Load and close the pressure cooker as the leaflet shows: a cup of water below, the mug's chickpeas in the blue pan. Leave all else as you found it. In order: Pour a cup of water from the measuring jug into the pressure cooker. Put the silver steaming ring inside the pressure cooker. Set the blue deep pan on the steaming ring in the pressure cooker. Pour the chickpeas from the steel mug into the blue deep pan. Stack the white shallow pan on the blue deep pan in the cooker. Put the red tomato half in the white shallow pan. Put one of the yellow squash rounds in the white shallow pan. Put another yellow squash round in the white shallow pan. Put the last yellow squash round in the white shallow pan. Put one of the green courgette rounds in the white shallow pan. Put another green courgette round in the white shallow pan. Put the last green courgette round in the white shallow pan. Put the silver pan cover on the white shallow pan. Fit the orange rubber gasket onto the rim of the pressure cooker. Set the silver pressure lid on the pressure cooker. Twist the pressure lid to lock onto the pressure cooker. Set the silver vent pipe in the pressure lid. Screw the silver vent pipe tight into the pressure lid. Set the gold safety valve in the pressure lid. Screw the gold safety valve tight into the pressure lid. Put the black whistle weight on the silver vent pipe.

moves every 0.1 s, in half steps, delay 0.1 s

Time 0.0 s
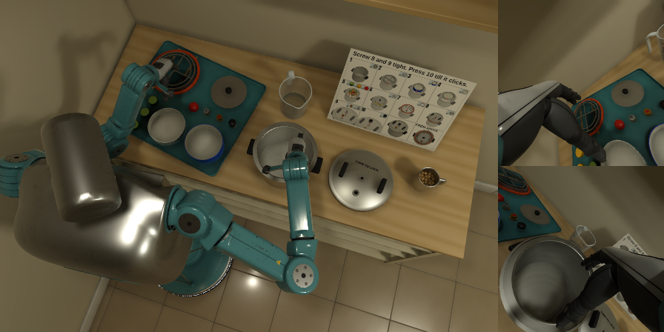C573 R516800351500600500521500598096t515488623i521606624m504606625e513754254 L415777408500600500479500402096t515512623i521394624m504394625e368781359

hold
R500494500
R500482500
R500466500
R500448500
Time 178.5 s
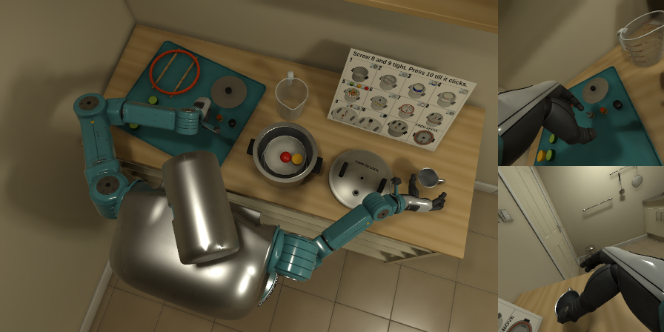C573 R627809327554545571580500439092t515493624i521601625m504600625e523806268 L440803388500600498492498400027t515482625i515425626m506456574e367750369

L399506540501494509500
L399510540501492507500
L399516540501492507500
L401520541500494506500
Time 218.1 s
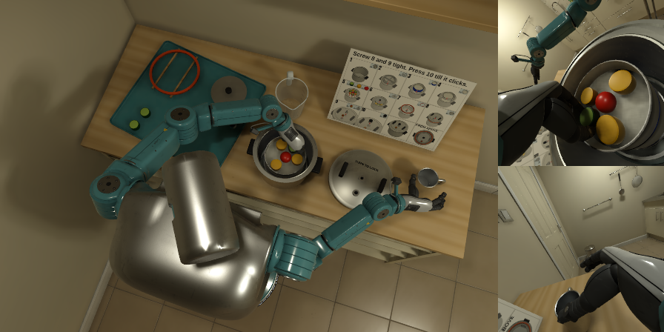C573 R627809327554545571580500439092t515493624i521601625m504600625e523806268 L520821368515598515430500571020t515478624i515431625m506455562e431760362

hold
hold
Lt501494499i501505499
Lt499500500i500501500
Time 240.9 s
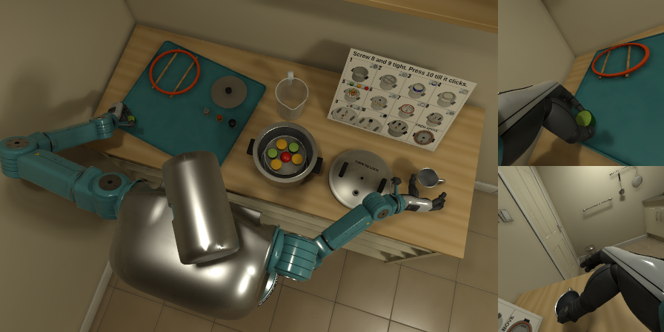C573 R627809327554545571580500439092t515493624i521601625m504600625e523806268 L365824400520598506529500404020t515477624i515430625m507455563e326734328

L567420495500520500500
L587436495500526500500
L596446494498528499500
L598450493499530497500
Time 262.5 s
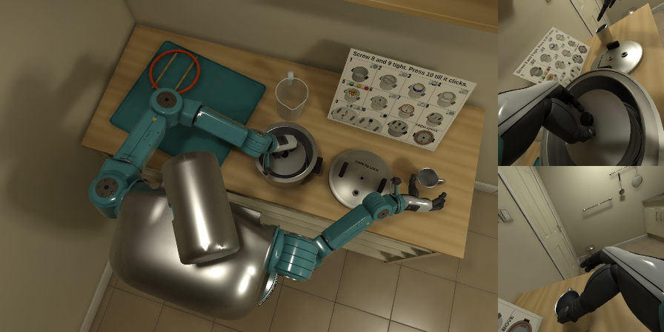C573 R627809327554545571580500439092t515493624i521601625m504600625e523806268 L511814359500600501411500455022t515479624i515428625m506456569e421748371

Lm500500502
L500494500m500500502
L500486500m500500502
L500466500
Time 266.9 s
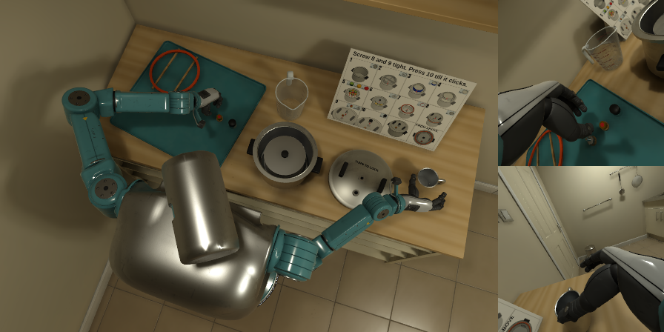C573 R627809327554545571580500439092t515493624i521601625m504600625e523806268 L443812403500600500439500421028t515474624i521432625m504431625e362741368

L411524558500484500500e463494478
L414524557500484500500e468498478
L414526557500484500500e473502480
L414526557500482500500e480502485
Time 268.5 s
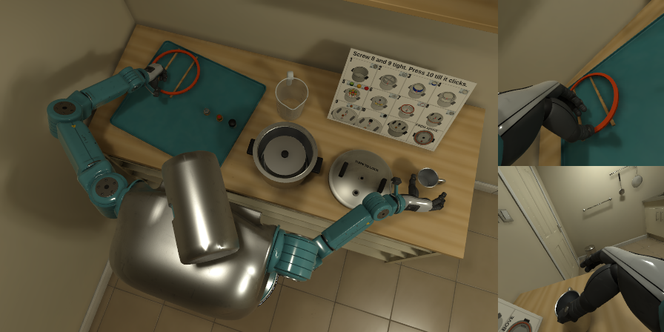C573 R627809327554545571580500439092t515493624i521601625m504600625e523806268 L391828437500600500470500405030t515476624i521431625m504431625e351743361

hold
hold
L502508501
L502520501
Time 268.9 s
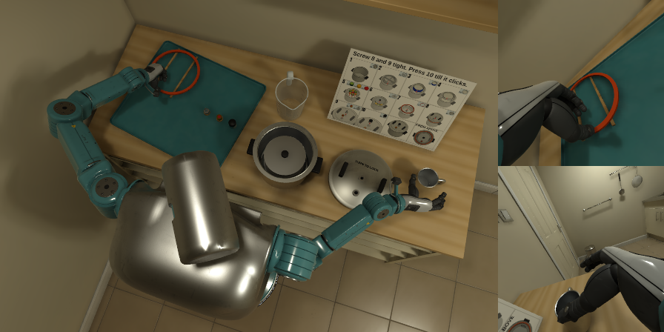C573 R627809327554545571580500439092t515493624i521601625m504600625e523806268 L391828437500600500470500405030t515476624i521431625m504431625e351743360

L502538501e518512510
L502550501
L502554501
L501552498
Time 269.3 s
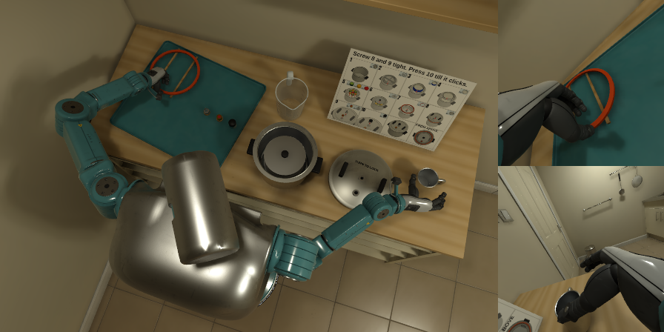C573 R627809327554545571580500439092t515493624i521601625m504600625e523806268 L391836437500600500469500405030t515476624i521431625m504431625e354746362

L500540500
L499526502
L500514500
hold
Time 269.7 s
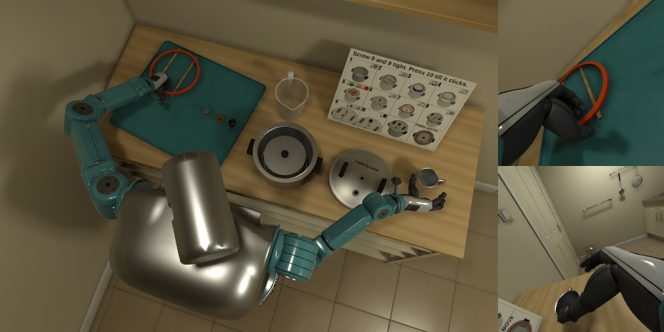C573 R627809327554545571580500439092t515493624i521601625m504600625e523806268 L391843437500600500470500405030t515476624i521431625m504431625e358751363

hold
hold
Lt500494500i500505500m500505500
hold
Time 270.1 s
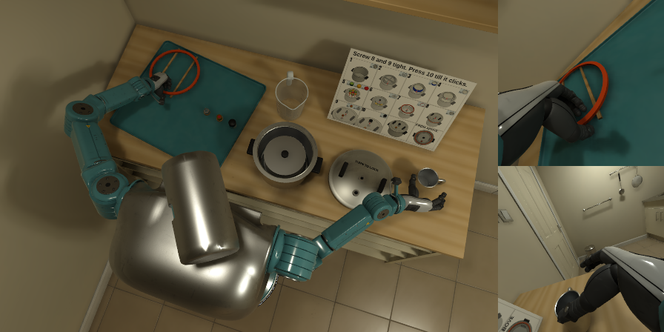C573 R627809327554545571580500439092t515493624i521601625m504600625e523806268 L391843437500600500470500405030t515476624i521431625m504431625e358751363

Li500506500m500505500
Lt500493500i500506500m500505500
Li500505500m500505500
Lt500493499i500506500m500505500
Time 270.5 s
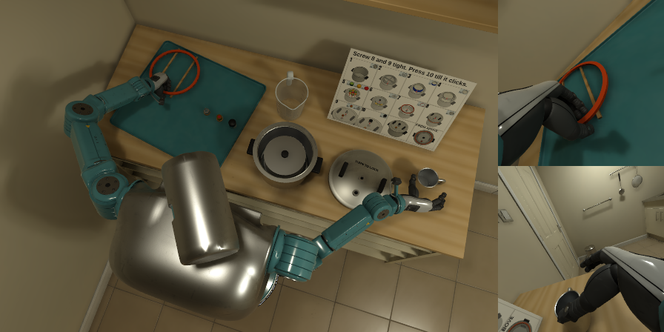C573 R627809327554545571580500439092t515493624i521601625m504600625e523806268 L391843437500600500470500405021t515474625i521438626m504438625e358751363

L499504502500500500500t500491499i500506500m500505500
Lt501490499i500506500m500505500
Li500506500m500505500
Lt501491499i500506500m500505500
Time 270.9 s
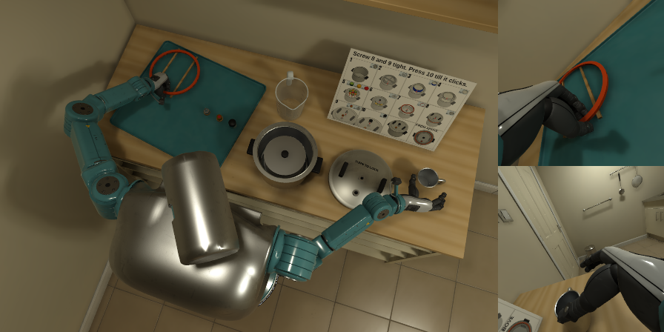C573 R627809327554545571580500439092t515493624i521601625m504600625e523806268 L391843437500600500470500405010t515469625i521445626m504444625e358751363

Lt500491499m500505500
Lt501490497i500505498m500502499
Lt502478492i499512494m500505496
Lt504467485i498519490m500508494
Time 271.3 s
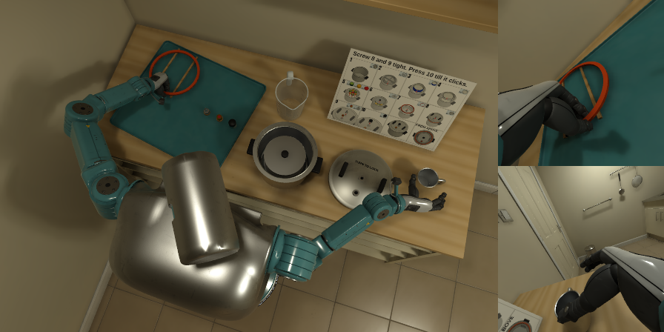C573 R627809327554545571580500439092t515493624i521601625m504600625e523806268 L391843437500600500470500405006t515468626i521448626m504447626e358751363

Lt504465483i498521489m500510494
Lt504466484m501510495
hold
hold
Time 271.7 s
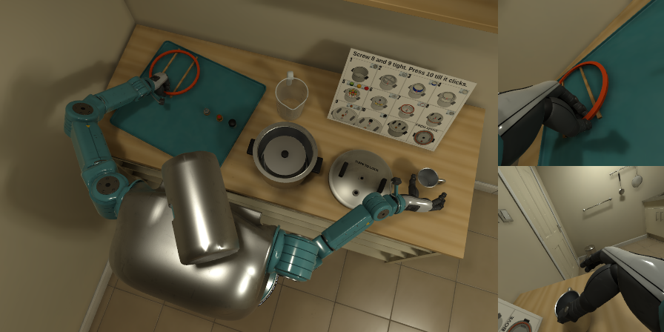C573 R627809327554545571580500439092t515493624i521601625m504600625e523806268 L391843437500600500470500405003t515466625i521448625m504447625e358751363

hold
hold
hold
hold
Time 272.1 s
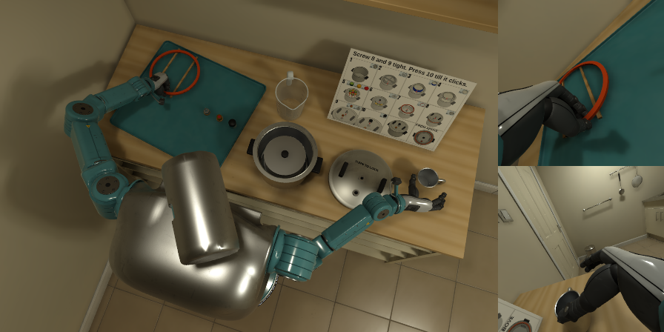C573 R627809327554545571580500439092t515493624i521601625m504600625e523806268 L391843437500600500470500405003t515466625i521448625m505447625e358751363

hold
hold
L499496502
L500486500
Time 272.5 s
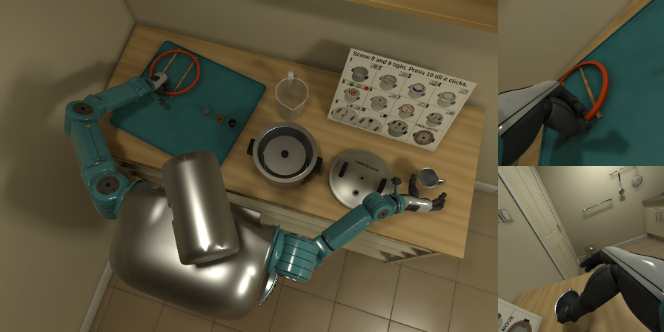C573 R627809327554545571580500439092t515493624i521601625m504600625e523806268 L391843437500600500470500405003t515466625i521448625m505447625e358751363

L500462500
L500434500
L505412498500502500500
L512398492500506500500e463446485
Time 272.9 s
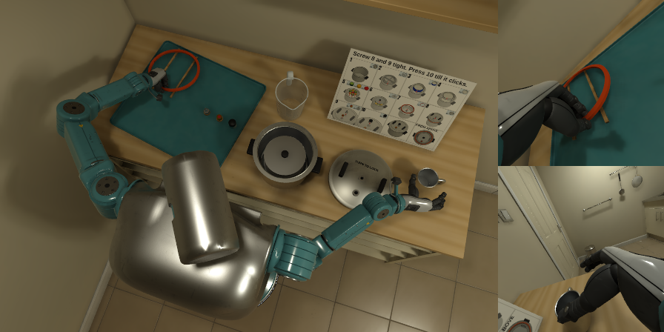C573 R627809327554545571580500439092t515493624i521601625m504600625e523806268 L391834437500600500470500405003t514465624i521448625m505446625e354747362

L528398479500514500500e465448481
L548408463501522498500e471458481
L563420452501530498500
L572430447499534497500
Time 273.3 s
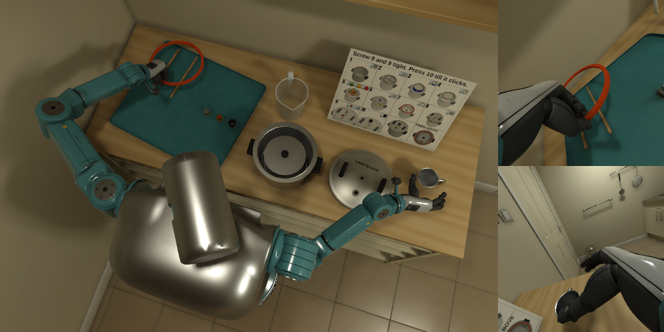C573 R627809327554545571580500439092t515493624i521601625m504600625e523806268 L398813432500600501458501409003t514465624i521448625m505446625e347737358

L577438445499536497500
L580442442501538498500
L581448440501538498500t506468485i498522489m500512493
L584454439499540497500
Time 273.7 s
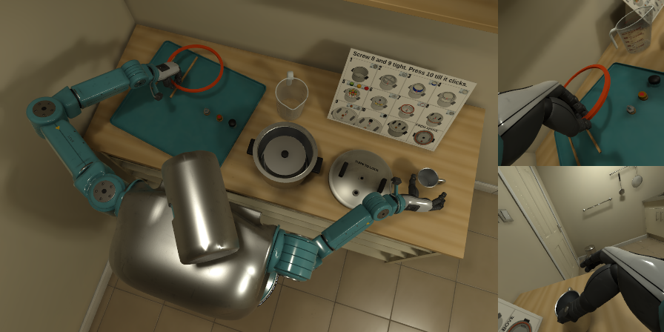C573 R627809327554545571580500439092t515493624i521601625m504600625e523806268 L415800420502600501436502423003t514465624i521448625m505446625e345732357

L584464439499540497500e517486516
L583474441501540498500e524484521
L583484441501538498500e531490526
L584492439499538497500e534496527
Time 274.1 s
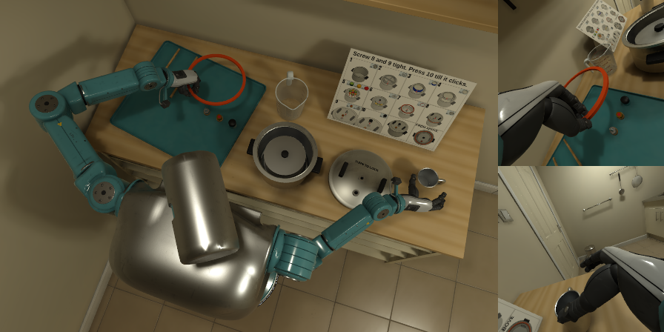C573 R627809327554545571580500439092t515493624i521601625m504600625e523806268 L432793407503600501417503445003t515465624i521447626m504446625e348730360

L582498439499540497500e540498529
L581500440502540496500
L581502440501538498500
L584502439499538497500
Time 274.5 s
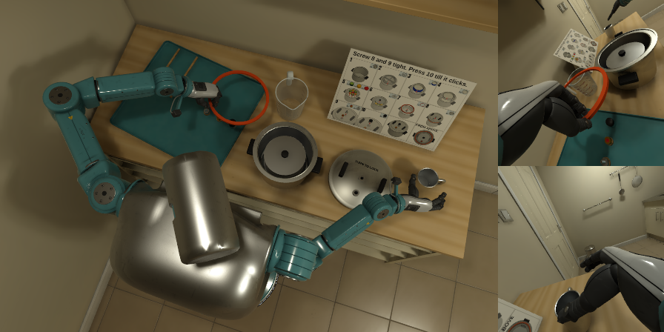C573 R627809327554545571580500439092t515493624i521601625m504600625e523807268 L452793393504600500403504474003t515465624i521447626m504446625e359729368

L584504439499540497500
L584504439502540496500
L583504441502538496500e574506526
L581506440501538498500e575510522
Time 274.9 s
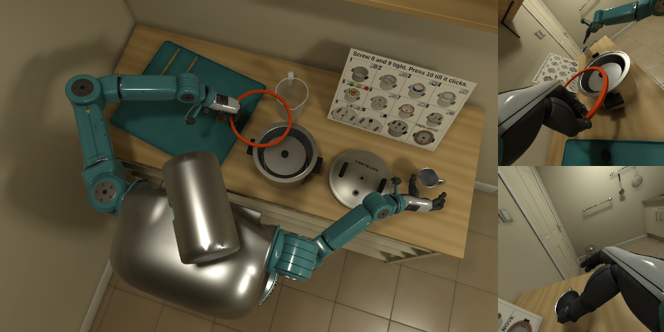C573 R627809327554545571580500439092t515493624i521601625m504600625e523807268 L467793381505600499400505499003t516465624i521447626m504446625e370731372

L575506444501536498500e575512518
L568506450501532498500e568518513
L555504462499526497500e557512508
L537502472499518497500e537508505
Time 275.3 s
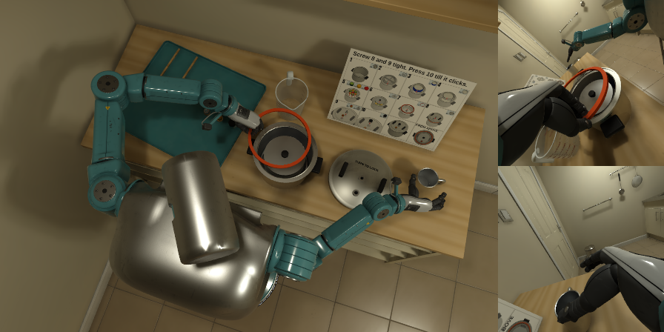C573 R627809327554545571579500439092t515493624i521601625m504600625e523806268 L483795370506600498403506524003t516465624i521447626m504446625e386733376

L520500484
L507500494501502498500
hold
Lt504469486i498524488
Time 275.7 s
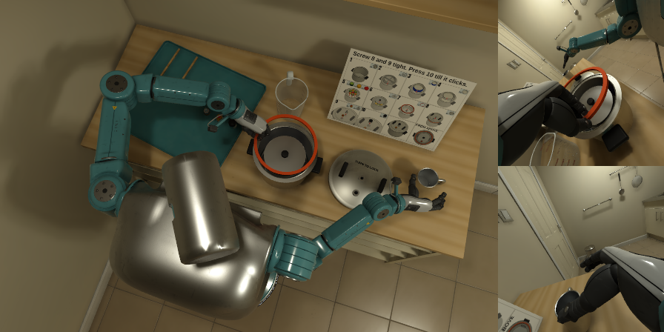C573 R627809327554545571580500439092t515493624i521601625m504600625e523806268 L487795367507600498405507530003t516465624i521447626m504446625e391734377

hold
hold
L499510497499500502500
L495522496
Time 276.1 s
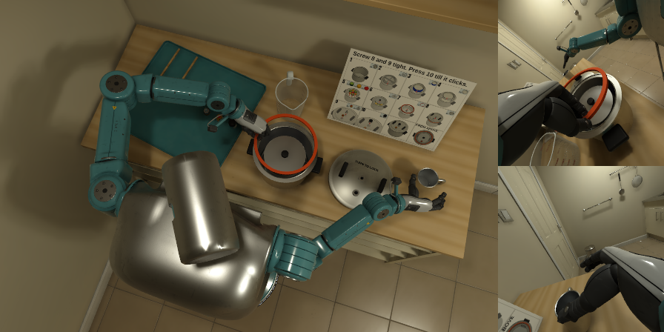C573 R627809327554545571580500439092t515493624i521601625m504600625e523806268 L487795367507600498405507530003t515465624i521447626m504446625e391734377

L495532496497500503500
L495538496497500503500
L496536494497500503500
L499528497
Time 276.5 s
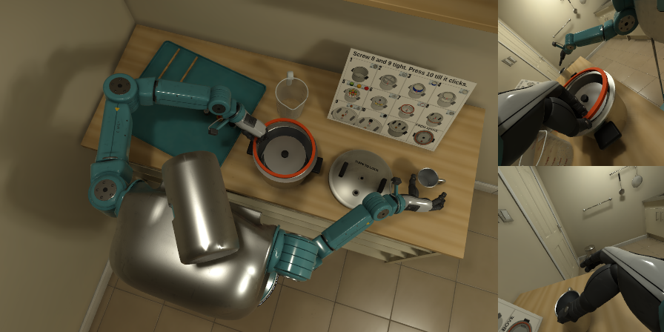C573 R627809327554545571580500439092t515493624i521601625m504600625e523806268 L486802366504600496405505530003t515465624i520447626m504447625e392738377

L503518497
L507510499501500498500
L504506500500500496500
L502506501
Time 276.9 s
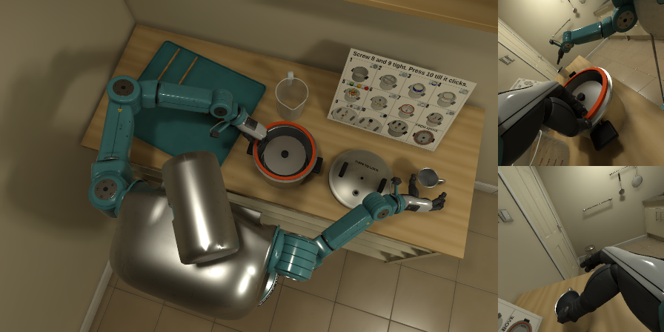C573 R627809327554545571580500439092t515493624i521601625m504600625e523806268 L486806366505600495405506530003t515465624i520447626m504447625e393740377

L500506500500500496500
L500506500500500496500
L498504499499500497500
L497502501499500497500
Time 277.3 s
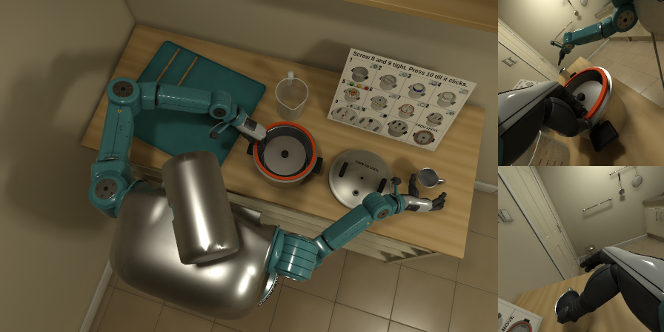C573 R627809327554545571580500439092t515493624i521601625m504600625e523806268 L486807366507600495405509530003t515465624i520447626m504447625e392742376

L500502500
Lt503469486m500511494
hold
hold
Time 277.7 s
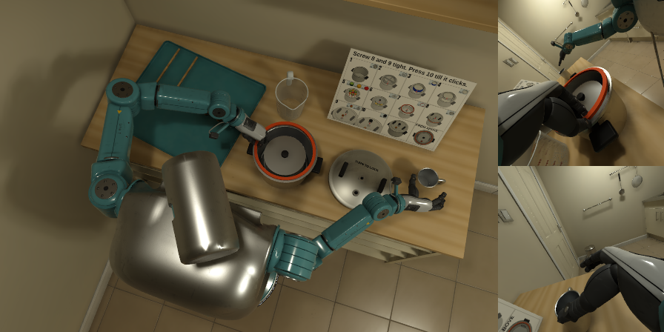C573 R627809327554545571580500439092t515493624i521601625m504600625e523806268 L486807366508600495405509530003t515465624i520447626m503447625e391743376

hold
hold
Lt501484495i499513495m501506498
Lt501500500i500501500m501500500
